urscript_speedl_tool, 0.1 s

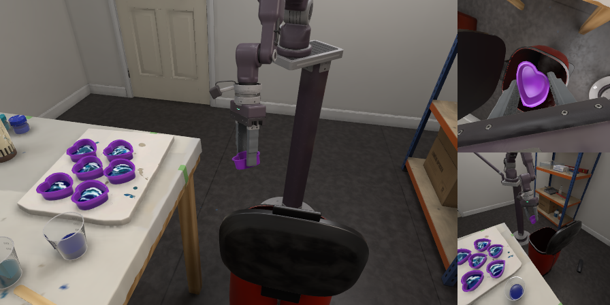R 47 480 646, 0 96 -29, -38 27 89, 51. Camera 1331, 0 58 81, 100 0 0

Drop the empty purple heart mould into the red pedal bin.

speedl(in_tool([-0.136, -0.063, 0.181, 0.11, 0.09, 0.16]), a=5)
rq_move(139)
